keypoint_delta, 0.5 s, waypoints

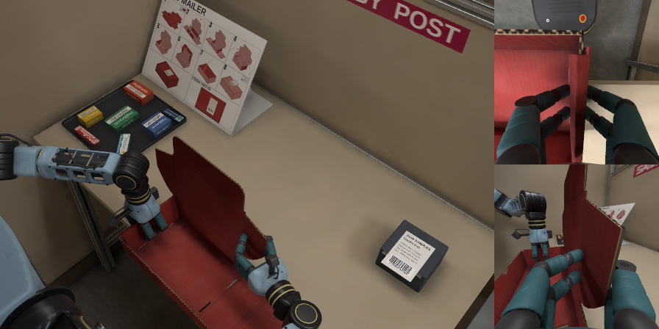R -11 976 619, -52 3 85, 85 1 52, 0, tips 19 3 126, 19 15 129, -19 12 131, -19 0 129. L -249 1089 727, 3 100 -3, -71 4 70, 12, tips 18 14 128, 19 -14 128, -19 -15 127, -19 14 129. Base. Camera 1919, 0 76 65, 100 0 0

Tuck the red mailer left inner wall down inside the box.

R500504499500506500500506500t500515491i500467479m500467477r500531474 L502500497500500500482503517t500484492i500523488m500523488r500470481 B500500500
